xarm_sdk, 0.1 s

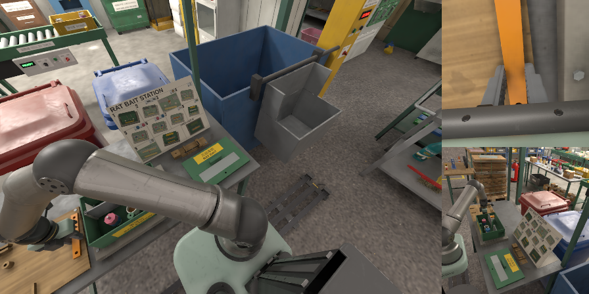R 387 503 13, 0 0 -100, -9 -100 0, 23. Base. Camera -8 107 722, 48 -34 -80, -58 -82 0
arm.set_servo_cartesian([387.3, 502.7, 13.5, -179.8, -0.2, -5.3])
arm.set_gripper_position(176)
base.move(0.0, 0.0, 0.0)

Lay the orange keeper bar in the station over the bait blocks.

arm.set_servo_cartesian([386.7, 501.9, 25.4, -179.8, -0.2, -4.8])
arm.set_gripper_position(98)
